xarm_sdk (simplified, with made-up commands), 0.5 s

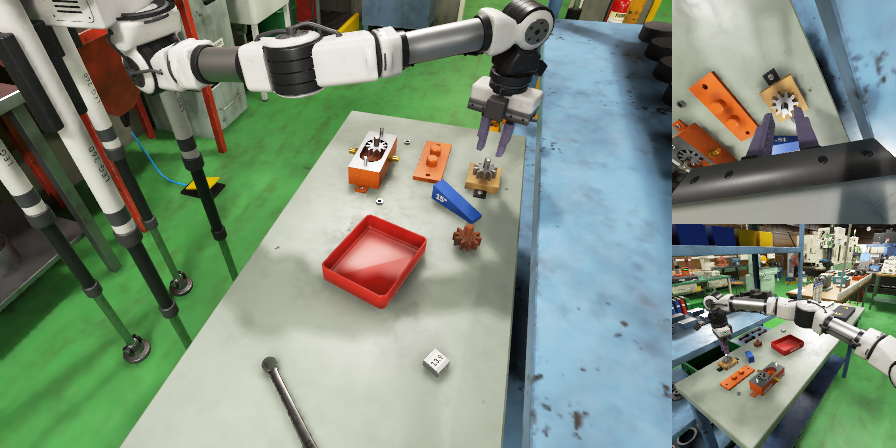R 916 30 85, -1 -1 -100, 92 -39 -1, 28. Base. Camera 820 -701 536, -22 69 -69, 96 26 -4
arm.set_servo_cartesian([916.1, 30.2, 85.0, -179.5, 0.6, 67.1])
arm.set_gripper_position(216)
base.move(0.0, 0.0, 0.0)

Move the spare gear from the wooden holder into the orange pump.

arm.set_servo_cartesian([916.9, 29.4, 73.1, -179.6, 0.5, 66.7])
base.move(0.1, 0.0, 0.0)
